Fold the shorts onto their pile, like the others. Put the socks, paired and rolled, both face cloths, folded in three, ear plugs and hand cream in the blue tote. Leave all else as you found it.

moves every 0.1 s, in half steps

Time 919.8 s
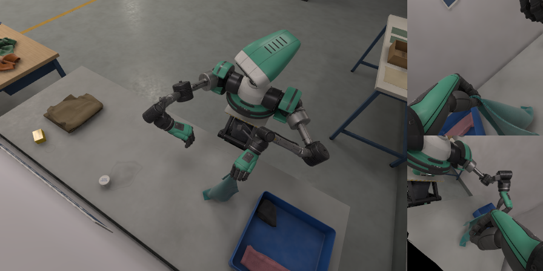C555 R489702381509600499599491491000t514543624i521553626m504552625r488550622l473552609e483690451 L544711345483596479562527574000t515459626i520445627m502450627r487453621l472451610e644711374

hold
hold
R500502503502504499500
R501504504502506496500
R501506504502508493500t501501499i500499499m500501500r500502500l500502501
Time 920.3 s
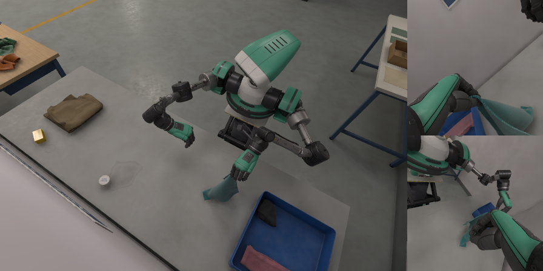C555 R490703381511599500599489488000t514543624i521552626m504552625r488550622l473552609e482691451 L544711345483596479562527574000t515459626i520445627m502450627r487453621l472451610e644711374

R501506504502510493500t500498500i500501500m500502501r500503500l500503501
R502508506504512492500t500494500i500505500m500505500r500507500l499506500
R502510506504514489500t500496500i500503500m500503500r500504500l500504500
R501510507504514489500t501495500i500504500m500504500r500505500l500505500
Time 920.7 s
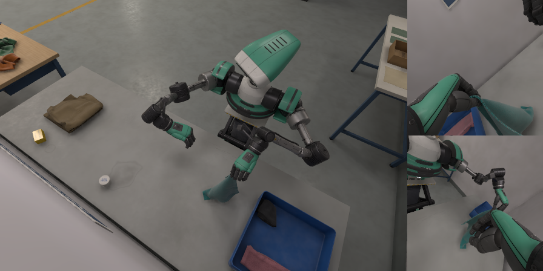C555 R490705382517598501596483478003t514538624i521556625m504556625r488556622l472558609e478696455 L544711345483596479562527574000t515459626i520445627m502450627r487453621l472451610e644711374

R501512507504516489500
R504514507505516488500t500497500i500503500m500503500r500503500l500503500
R504514507505518488500t500497500m500503500r500502500l500502500
R502516509504518486500t500498500m500502500l500502500
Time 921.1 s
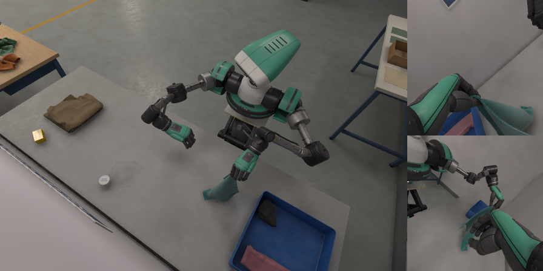C555 R491708384526597501591476466010t515534624i521559625m504560625r488560622l473562609e474702459 L544711345483596479562527574000t515459626i520445627m502450627r487453621l472451610e644711374

R502516509506518485500t500498500i500502500m500502500r500502500l500502500e477524532
R502516509506518485500
R504518507506520485500t500498500i500502500m500502500r500502500l500502500
R504518507506522485500m500501500
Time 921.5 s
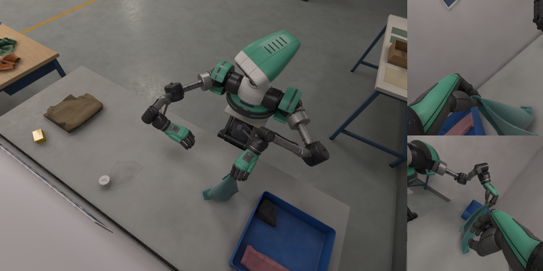C555 R492712385537593500582468452014t515532624i521561625m504561625r488562622l473564609e469707467 L544711345483596479562527574000t515459626i520445627m502450627r487453621l472451610e644711373

R503518510506522485500t500498500i500502500m500502500r500502500l500502500
R503520510507520484500m500501500
R503522510506522482500t500498500i500502500m500502500r500502500
R504520507506522482500l500501500
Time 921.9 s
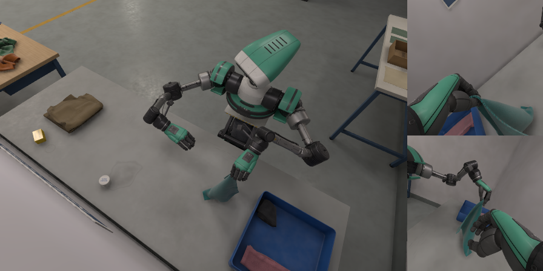C555 R493716387547588497568461438018t515530624i521563625m504563625r488564622l473566609e466714475 L544711345483596479562527574000t515459626i520445627m502450627r487453621l472451610e644711373

R502520509507522484500i500502500m500502500l500502500
R505522509506522485500m500501500r500501500
R505522509506522485500t500498500m500501500r500502500l500502500
R505522509506522482500m500501500
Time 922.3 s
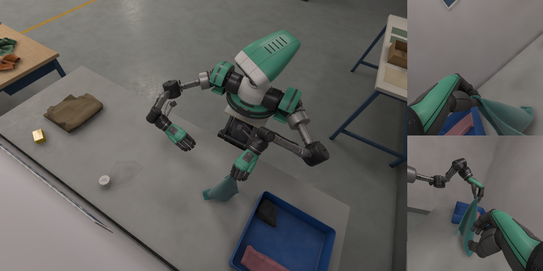C555 R495720389557582493552457426021t515529624i521565625m504565625r488566622l473568609e464719485 L544711346483596479562527574000t515459626i520445627m502450627r487453621l472451610e644711373

R503522510506522482500t500498500i500502500m500502500r500502500l500501500
R502524509507522484500l500501500
R504522507507522484500t500498500m500502500r500502500l500502500
R506522508506522485500r500501500e497502547
